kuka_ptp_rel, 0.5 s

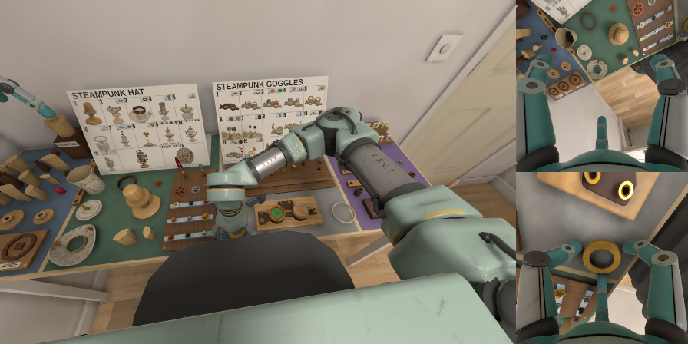R joints 80 8 -106 117 -136 95 94, 326 29 815, 0 0 -100, -98 17 0, 69, tips 0 -42 146, 37 21 146, -36 21 147. L joints -20 142 13 87 -70 96 -111, 451 419 1183, 0 0 -100, 0 -100 0, 142, tips 0 82 147, 71 -41 147, -71 -41 147. Torso joints 360. Base. Head -8 52. Camera 99 -8 1387, 61 -9 -79, -14 -99 0

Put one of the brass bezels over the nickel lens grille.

R: GRIP(43.8)
R: SET_thumb({thumb_x 0.0, thumb_y 5.7, thumb_z -0.7})
R: SET_index({index_x -1.2, index_y -0.5, index_z -0.3})
R: SET_middle({middle_x 1.5, middle_y -1.6, middle_z -0.2})
L: PTP_REL {A1 -0.05, A2 0.02, A3 0.01, A4 -0.06, A5 0.01, A6 0.02, A7 -0.03}
